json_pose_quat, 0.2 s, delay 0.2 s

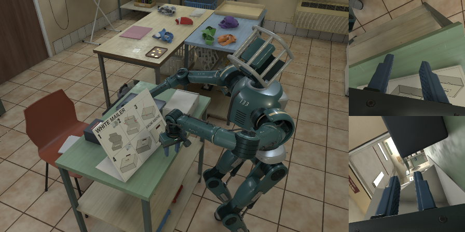R 697 -269 941, 70 71 -8, -19 9 -98, 22. L 484 142 1047, 4 -12 -99, 97 26 0, 40. Base. Camera 690 1056 1964, -18 -77 -61, -97 23 0
{"right": {"position": [0.697, -0.269, 0.941], "rotation": [0.651, -0.647, 0.346, -0.195], "gripper": 0.022}, "left": {"position": [0.484, 0.142, 1.047], "rotation": [0.052, 0.607, 0.792, -0.038], "gripper": 0.040}, "base": [0.000, 0.000, 0.000]}

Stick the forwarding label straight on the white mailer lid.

{"right": {"position": [0.715, -0.247, 0.939]}}
